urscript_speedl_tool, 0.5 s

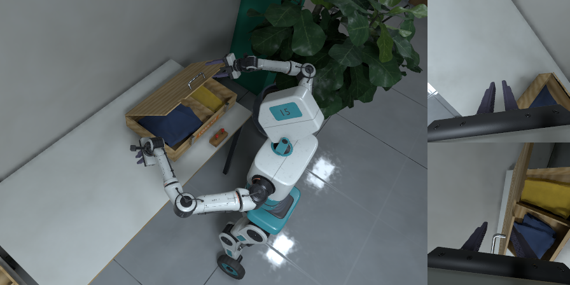R 163 1353 1433, -76 57 30, 47 81 -36, 64. L -172 1508 914, -35 91 23, -31 -34 89, 20. Base. Camera 2528, 11 82 57, 99 -13 0

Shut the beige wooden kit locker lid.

speedl(in_tool([-0.001, 0.114, -0.007, -0.05, -0.11, 0.01]), a=5) # right
rq_move(128) # right
speedl(in_tool([0.000, 0.000, 0.000, 0.00, 0.00, 0.00]), a=5) # left
rq_move(216) # left
set_base([0.000, 0.000, 0.000])
